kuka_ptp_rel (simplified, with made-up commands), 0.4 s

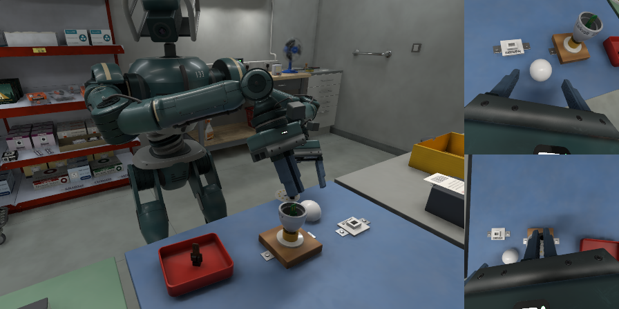R joints 88 6 -73 66 -123 83 47, 637 13 167, 52 8 -85, 17 -98 1, 9. L joints 54 56 -59 120 -133 61 37, 517 174 70, 65 -31 -70, -43 -90 0, 86. Torso joints 361. Base. Camera 964 -322 431, -79 47 -39, 52 86 0

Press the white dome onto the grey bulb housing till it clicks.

R: PTP_REL {A1 -1.68, A2 -2.51, A3 -1.58, A4 -1.53, A5 -1.64, A6 -1.86, A7 1.74}
R: GRIP(6.2)
L: PTP_REL {A1 -0.15, A2 0.33, A3 0.04, A4 0.20, A5 0.04, A6 -0.21, A7 0.01}
